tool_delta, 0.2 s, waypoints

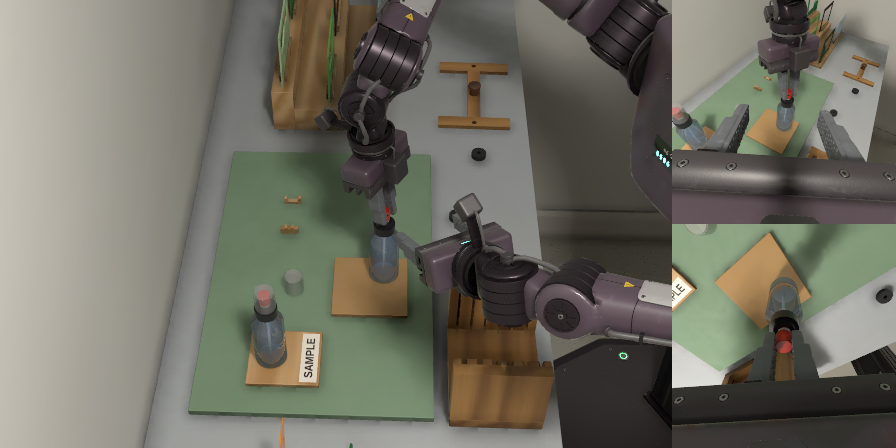R 44 1134 1095, 13 99 -10, 56 1 83, 15. L 100 1002 928, -35 42 83, 92 0 39, 72. Base. Camera 1300, -2 73 69, 100 3 0

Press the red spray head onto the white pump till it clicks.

R500500502499500500517 L500498501500500500500 B500500500
